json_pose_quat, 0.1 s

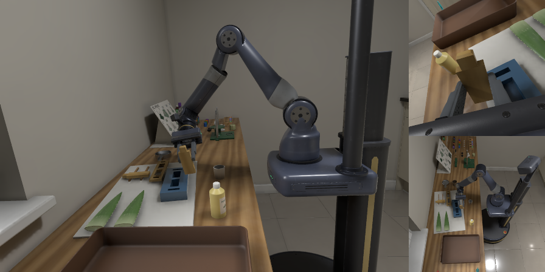R 477 96 955, -7 81 -58, 99 -1 -12, 39. Base. Camera 311 913 1233, 11 -97 -24, -99 -10 -8
{"arm": {"position": [0.477, 0.096, 0.955], "rotation": [0.359, -0.651, -0.606, -0.284], "gripper": 0.039}, "base": [0.000, 0.000, 0.000]}

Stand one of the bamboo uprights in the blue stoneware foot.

{"arm": {"position": [0.505, 0.123, 0.952], "rotation": [0.390, -0.602, -0.617, -0.325], "gripper": 0.028}}
